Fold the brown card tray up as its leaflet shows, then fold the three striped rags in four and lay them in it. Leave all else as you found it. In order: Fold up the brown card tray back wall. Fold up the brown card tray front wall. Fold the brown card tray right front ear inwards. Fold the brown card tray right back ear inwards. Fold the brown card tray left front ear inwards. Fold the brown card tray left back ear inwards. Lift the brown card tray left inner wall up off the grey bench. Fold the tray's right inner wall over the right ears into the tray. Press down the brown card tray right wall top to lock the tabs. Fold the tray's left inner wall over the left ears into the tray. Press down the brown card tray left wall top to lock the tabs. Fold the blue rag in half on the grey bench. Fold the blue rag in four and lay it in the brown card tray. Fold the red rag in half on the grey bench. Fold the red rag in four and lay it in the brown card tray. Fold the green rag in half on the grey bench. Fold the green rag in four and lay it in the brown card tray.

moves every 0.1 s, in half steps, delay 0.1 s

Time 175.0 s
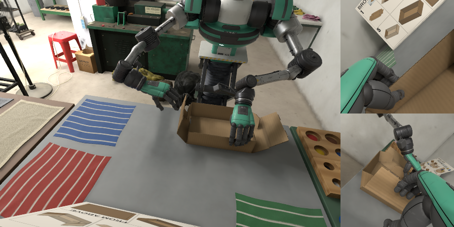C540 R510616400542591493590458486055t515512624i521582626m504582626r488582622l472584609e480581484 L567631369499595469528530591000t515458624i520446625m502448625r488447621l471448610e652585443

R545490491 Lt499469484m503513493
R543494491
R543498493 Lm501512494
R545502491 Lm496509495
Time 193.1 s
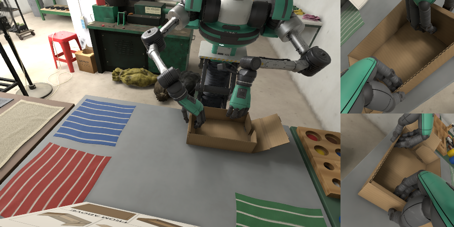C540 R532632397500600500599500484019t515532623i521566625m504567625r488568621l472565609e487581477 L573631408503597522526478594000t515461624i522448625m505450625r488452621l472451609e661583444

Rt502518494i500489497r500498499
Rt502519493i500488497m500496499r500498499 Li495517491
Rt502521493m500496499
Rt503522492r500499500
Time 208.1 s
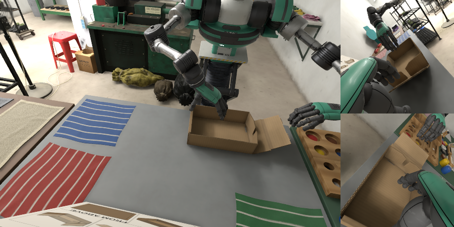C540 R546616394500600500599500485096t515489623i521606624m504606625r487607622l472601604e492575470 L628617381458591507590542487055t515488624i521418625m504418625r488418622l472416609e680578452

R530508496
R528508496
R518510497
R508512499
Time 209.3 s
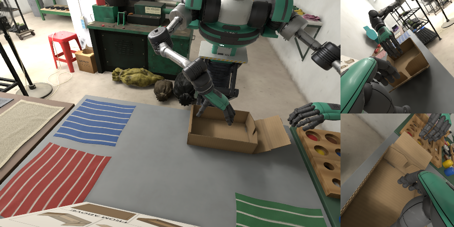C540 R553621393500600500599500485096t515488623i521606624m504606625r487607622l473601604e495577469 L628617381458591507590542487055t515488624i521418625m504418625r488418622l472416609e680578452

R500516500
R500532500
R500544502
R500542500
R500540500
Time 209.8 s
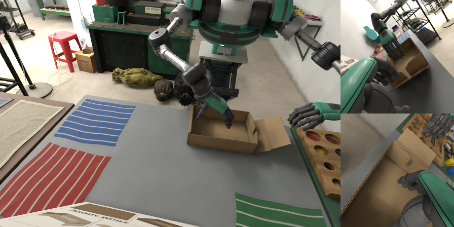C540 R553628393500600500599500485096t515488623i521606624m504606625r487607622l473601604e496580470 L628617381458591507590542487055t515488624i521418625m504418625r488418622l472416609e680578452

R500538500
R500524500
R500510500
hold
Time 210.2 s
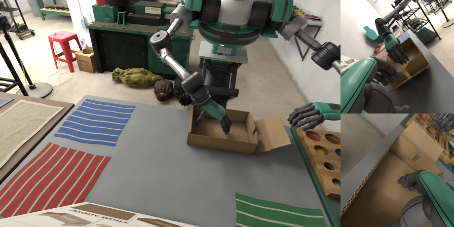C540 R553634393500600500599500485096t515488623i521606624m504606625r487607622l473601604e497582470 L628617381458591507590542487055t515488624i521418625m504418625r488418622l472416609e680578452

hold
R500506502
R500512502
R500516500
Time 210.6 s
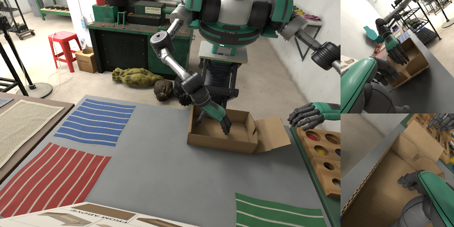C540 R553635393500600500599500485096t515488623i521606624m504606625r487607622l473601604e497582470 L628617381458591507590542487055t515488624i521418625m504418625r488418622l472416609e680578452

R500514500
R500516500
R498520502
hold
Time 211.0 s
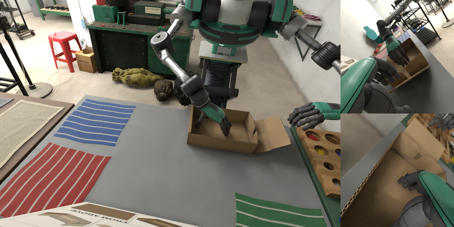C540 R553637393502600499599498485096t515488623i521606624m505606624r487607622l473601604e498583470 L628617381458591506590542487055t515488624i521418625m504418625r488418622l472416609e680578452

R498518500
Rm499501502
hold
hold
Rm498501502 L492524499
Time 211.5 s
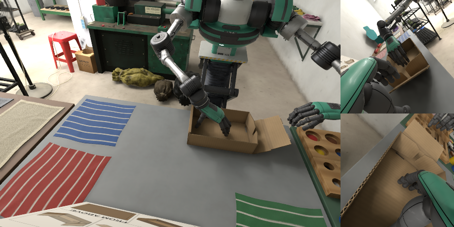C540 R553637393503600499599497485096t515488623i521606624m505606625r487607622l473601604e498583470 L628617381458591506590542487055t515488624i521418625m504418625r488418622l472416609e680578452

L482546499
L474544500
L472520500
Rm498502501 L468492502e504496500
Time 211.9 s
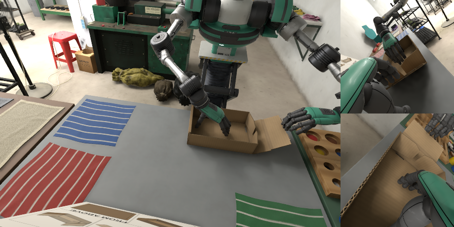C540 R553637393503600499599497485096t515488623i521606624m505605625r487607622l473601604e498583470 L624623382458591507590542487055t515488624i521418625m504418625r488418622l472416609e678581452

L464474504
Rm497502501 L462466503
Rm497503501 L460470503
L456476505
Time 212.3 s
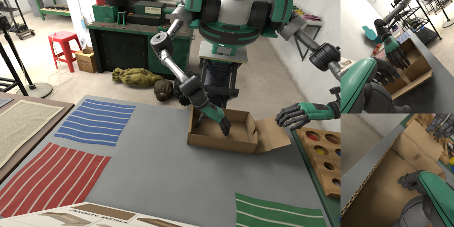C540 R553637393503600499599497485096t515488623i521606624m504606625r487607622l473601604e498583470 L616618383459591506590542487055t515488624i521418625m504418625r488418622l472416609e679580452

L454478505
L452484505
L452488505
Rm497503501 L450494505
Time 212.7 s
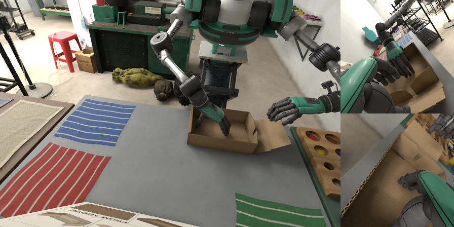C540 R553637393503600499599497485096t515488623i521606624m504606625r487607622l473601604e498583470 L606614385459591506590542487055t515488624i521418625m504418625r488418622l472416609e677580451

L452498505
L458502503e488500493
Rm497504501 L464506502e490498493
L472508500
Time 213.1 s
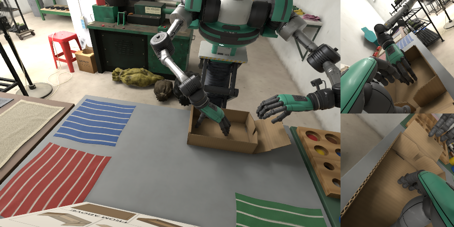C540 R553636393503600499599497485096t515488623i521606624m504606626r487607622l473601604e498583470 L597614386459591506590542487055t515488624i521418625m504418625r488418622l472416609e675581450

L476512500
Rm497504500 L480514499
L482514499
hold
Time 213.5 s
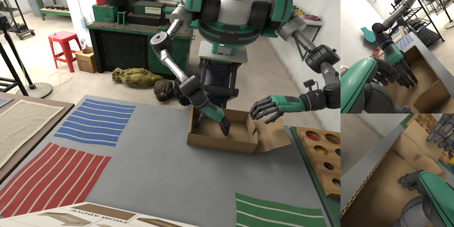C540 R553637393503600499599497485096t515488623i521606624m504607626r487607622l473601604e498583471 L593616386459591506590542487055t515488624i521418625m504418625r488418622l472416609e673582449

L496504498
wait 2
Rm498502500
hold
L502502496
Rm498501501
hold
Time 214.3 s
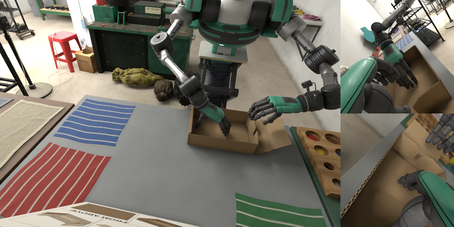C540 R553637393503600499599497485096t515488623i521606624m504608625r487607622l473601604e498583470 L592616386458591506590542487055t515488624i521418625m504418625r488418622l472416609e673582449

L500502498
Rt500499500m499501501
hold
Rm499500501 L514492495500500496500
L537476492499500492500
L553470489499500490500
Rt500501500 L557482490499500490500
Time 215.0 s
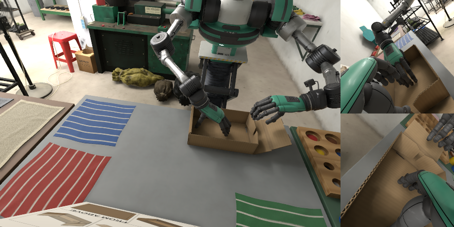C540 R553637393503600499599497485096t515487623i521606624m504607625r487607622l473601604e498583470 L597613386462592506591539487055t515488624i521418625m504418625r488418622l472416609e675579450

L557496490499500490500
Rm499500502 L557500490499500490500
L555500488501500492500
L557500488501500492500
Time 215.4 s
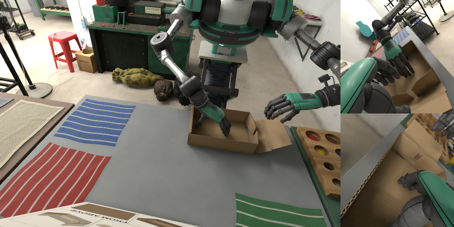C540 R553637393503600499599497485096t515488623i521606624m504607625r487607622l472601604e498583470 L609612384468595505594532486055t515488624i521418625m504418625r488418622l472416609e679577451

L559506488501500492500e514484503
Rm499500501 L563514488498500494500
L567520488500500494500
Rm499499501 L567520488500500494500
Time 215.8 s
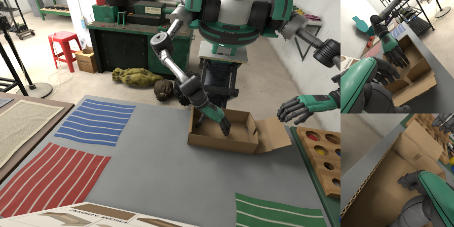C540 R553637393503600499599497485096t515488623i521606624m504607625r487607622l472602604e498583470 L621613382472596504595528486055t515488624i521418625m504418625r488418622l472416609e681575452

L557528488
L541542491
L520556493
L506560496
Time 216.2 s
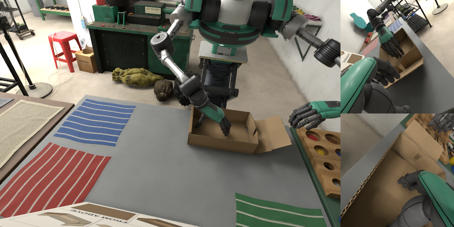C540 R553637393503600499599497485096t515488623i521606624m504607625r487607622l472602604e498583470 L631620381474597504596526486055t515488624i521418625m504418625r488418622l472416609e681576452

L498550498
hold
L500508498
Rm498499501
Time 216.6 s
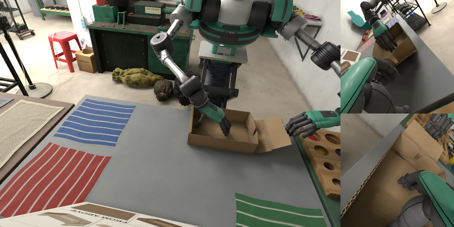C540 R553637393503600499599497485096t515488623i521606624m504607625r487607622l472602604e498583470 L632628381474597504596526486055t515488624i521418625m504418625r488418622l472416609e680579452

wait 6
Rm499499501
hold
hold
L492500497500500502500
Rm499499502 L484498499502500506500
L478492501501502510500
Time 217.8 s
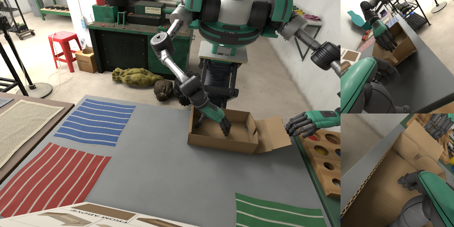C540 R553637393503600499599497485096t515488623i521606624m504607625r487607622l472602603e498583470 L631627381474596504595527486055t515488624i521418625m504419625r488418622l472416609e679579452

L476486502503502514500
L472484502503500514500m500497501e500500500
L470484504503500514500
L468480504501500512500m500497501
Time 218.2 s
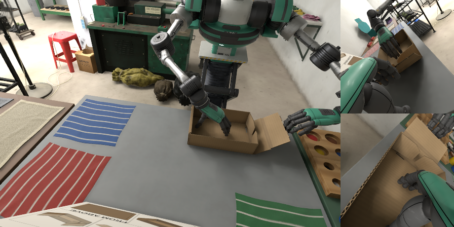C540 R553637393503600499599497485096t515488623i521606624m504606625r487607622l472603603e498583470 L626624381465593506592536487055t515488624i521418625m504419625r488418622l472416609e679579452

L464478504501500512500m500499500
L460476503501500508500m500499500
L458474503
Rm499499501 L456474505
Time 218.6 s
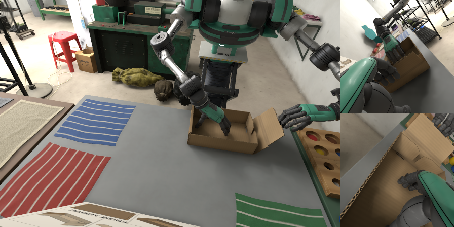C540 R553637393503600499599497485096t515488623i521606624m504606625r487607622l472603603e498583470 L618619383458591506590542487055t515488624i521418625m504418625r488418622l472416609e679580452

L454476505
L452482505
L452486505
R498518502 L452494505
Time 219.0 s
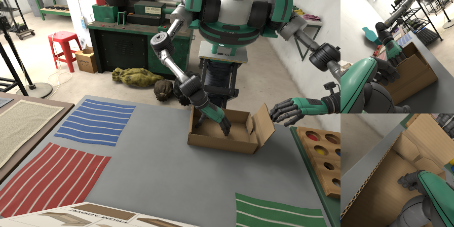C540 R553637393503600499599497485096t515488623i521606624m504607625r487607622l472603603e498583470 L610615384458591506590542487055t515488624i521418625m504418625r488418622l472416609e678580452

L450498505e488498493
L454502505m501500500
L462504503m500501500
L470508502
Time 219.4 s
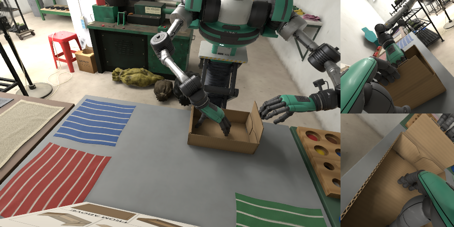C540 R553637393503600499599497485096t515488623i521606624m504607625r487607622l472603603e498583471 L599614385458591506590542487055t515488624i521418625m504418625r488418622l472416609e675580450

L474510502m500499500
L478512501
L478516501
L484514499
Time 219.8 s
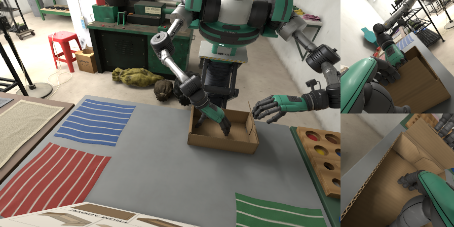C540 R553637393503600499599497485096t515488623i521606624m504607625r487607622l472603603e498583471 L594615386458591506590542487054t515488624i521419625m504418625r488418622l472416609e673582449

Li500498501
hold
hold
hold
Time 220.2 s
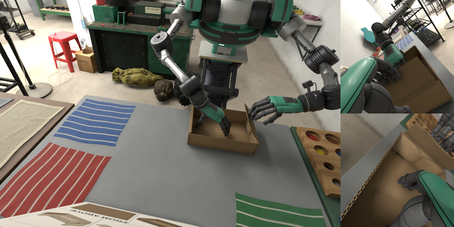C540 R553637393503600499599497485096t515488623i521606624m504607625r487607622l472603603e498583471 L593616386458591506590542487055t515488624i521419626m504418625r488418622l472416609e673582449

Rm500499501 Li500498500
hold
Rm500498501
hold
hold
Rm500498502
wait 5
Li499498499
hold
hold
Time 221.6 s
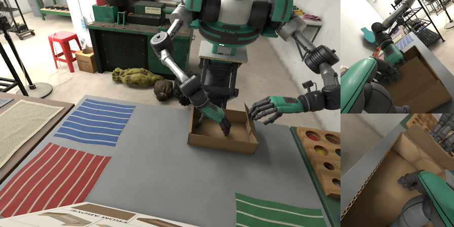C540 R553637393503600499599497485096t515488623i521606624m504607625r487607622l472603603e498583471 L593616386458591506590542487055t515488624i521419625m504418625r488418622l472416609e673582449

hold
hold
Li500497501m500501500
hold
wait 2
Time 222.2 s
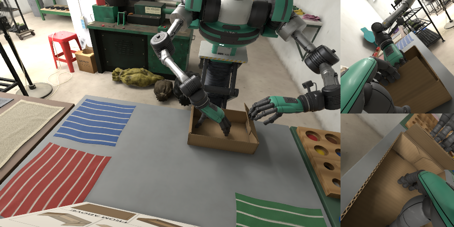C540 R553637393503600499599497485096t515488623i521606624m504607625r487607622l472603603e498583471 L593616386458591506590542487055t515488624i521418625m504419625r488418622l472416609e673582449

hold
hold
Li500498500
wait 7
Li501497500
hold
hold
hold
hold
Li500498500
hold
L494506500
L486514501
L482522501
Rm499498501 L482524501
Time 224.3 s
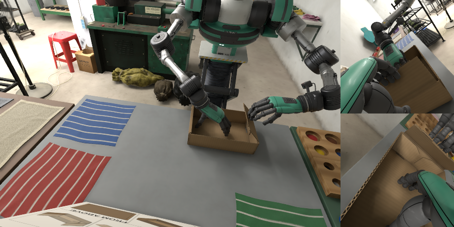C540 R553637393503600499599497485096t515488623i521606624m504606625r487607622l472603603e498583471 L591618387458591506590542487055t515488624i521419625m504419625r488418622l472416609e672583449

L484526501
L486526499
L490528499500500496500m500499500
Rm499498502 L494526498499500490500i500501500
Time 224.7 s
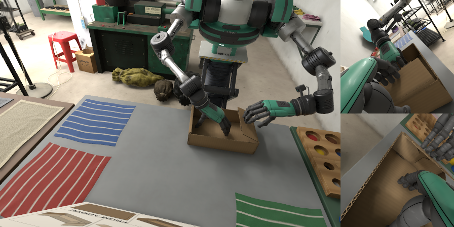C540 R553637393503600499599497485096t515488623i521606624m504607625r487607622l472603603e498583471 L588622387458591506590542487055t515488624i521416625m504419625r488418622l472416609e670585449

L494524498499500484500
L496522498497500482500i500502500m499499501
Rm500497502 L498520498497500480500
L500520498497500480500
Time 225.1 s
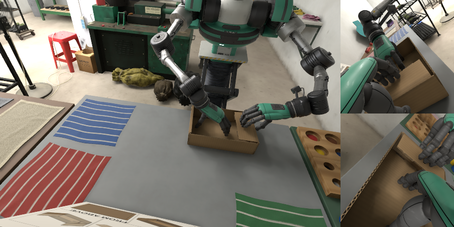C540 R553637393503600499599497485096t515488623i521606624m504607625r487607622l472603603e498583471 L588627387468594505593533486055t515488624i521418625m504418625r488418622l472416609e668584448

L500514496499500484500
L502508496499500492500e502490494
hold
L502504498m501501500
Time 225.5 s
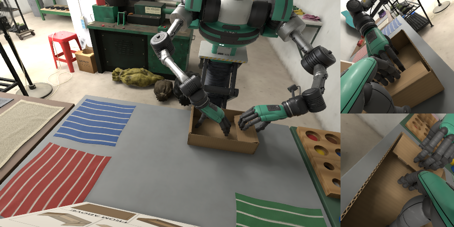C540 R553637393503600499599497485096t515488623i521606624m504607625r487607622l472603603e498583471 L588629387476597504596524485056t515488624i521418625m503417626r488418622l472416609e668582447

hold
Li499500500m501502500
hold
Lm500503499
Li500501500
hold
Lm500504500
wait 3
